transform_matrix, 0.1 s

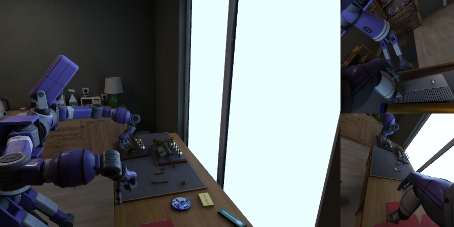R 471 -430 206, 0 0 -100, 54 84 0, 47, tips 15 4 124, 15 89 126, 7 43 74, -10 40 66. L 505 320 83, 4 -2 -100, 88 48 3, 18, tips 16 -30 124, 23 -63 125, 6 -62 125, -10 -43 55. Base. Camera 456 -1191 748, 25 93 -27, 97 -26 0
right matrix: -0.841 0.541 0.004 0.471 0.541 0.841 -0.005 -0.430 -0.006 -0.002 -1.000 0.206; gripper: 0.047; thumb: 0.015 0.004 0.124; index: 0.015 0.089 0.126; middle: 0.007 0.043 0.074; ring: -0.010 0.040 0.066
left matrix: -0.478 0.878 0.040 0.505 0.878 0.479 -0.017 0.320 -0.035 0.027 -0.999 0.083; gripper: 0.018; thumb: 0.016 -0.030 0.124; index: 0.023 -0.063 0.125; middle: 0.006 -0.062 0.125; ring: -0.010 -0.043 0.055
base: 0.000 0.000 0.000

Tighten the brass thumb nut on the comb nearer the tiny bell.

right matrix: -0.841 0.541 0.003 0.471 0.541 0.841 -0.004 -0.431 -0.005 -0.001 -1.000 0.205; thumb: 0.015 0.005 0.124; index: 0.015 0.090 0.126
left matrix: -0.293 0.955 0.034 0.505 0.956 0.293 0.001 0.320 -0.009 0.032 -0.999 0.084; gripper: 0.003; thumb: 0.013 -0.043 0.120; index: 0.022 -0.058 0.123; middle: 0.006 -0.055 0.122
